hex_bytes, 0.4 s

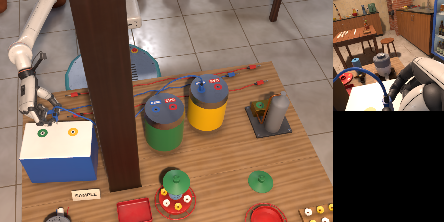R -413 1310 955, 65 72 -23, -33 0 -94, 3, tips 25 49 155, 26 84 156, 9 64 89, -14 62 79, -32 59 72. Base. Camera 1563, 1 79 61, 100 -1 0

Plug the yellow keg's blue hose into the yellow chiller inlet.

8E88138FF7EB82780CFFF800800800800800800800800800800800800800800800800800800
